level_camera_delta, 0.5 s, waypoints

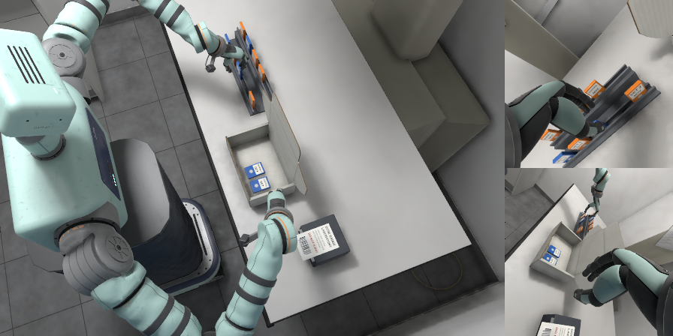R 58 965 273, 14 99 5, 1 -5 100, 26, tips 13 20 104, 18 59 106, 4 59 105. L -62 1085 795, 0 100 0, -94 0 -35, 28, tips 13 -19 105, 18 -60 105, 3 -60 105. Base. Camera 1217, -1 93 37, 100 1 0

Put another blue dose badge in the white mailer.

R500500500500500500501t500500500i500500500m500500500 L505539560500500500499t500500500i500500500m500500500 B500500500
